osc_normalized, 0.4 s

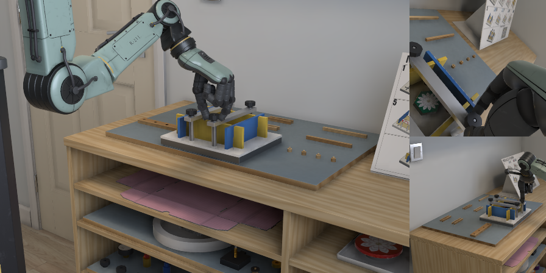R 481 -37 122, 0 0 -100, 47 -88 0, 9, tips 20 36 149, 21 75 149, 8 54 76, -13 52 68. Base. Camera -442 -1012 495, 64 70 -31, 74 -68 0

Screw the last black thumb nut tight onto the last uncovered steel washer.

[0.004, 0.001, 0.000, -0.011, 0.001, -0.049, 1.00, -0.019, -0.044, 0.021, -0.006, 0.027, 0.019, 0.000, 0.000, 0.000, 0.000, 0.000, 0.000, 0.000, 0.000, 0.000]
